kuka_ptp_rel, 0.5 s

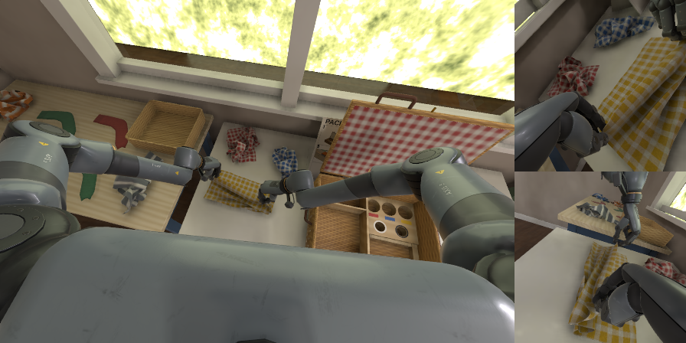R joints 55 33 -118 83 37 1 44, 375 -5 809, -27 8 -96, 40 92 -4, 0, tips 18 51 119, 24 57 124, 6 53 123, -14 43 56. L joints 50 56 -110 86 27 -15 61, 464 246 815, -23 13 -96, -81 52 26, 0, tips 18 -42 122, 24 -58 125, 6 -55 124, -14 -42 56. Torso joints 867. Base. Head 6 63. Camera 113 6 1602, 45 5 -89, 10 -99 0

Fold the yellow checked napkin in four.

R: PTP_REL {A1 8.23, A2 -10.87, A3 -14.91, A4 -11.91, A5 8.58, A6 11.94, A7 8.97}
L: PTP_REL {A1 9.73, A2 -13.38, A3 -15.16, A4 -12.82, A5 21.45, A6 5.80, A7 -5.38}
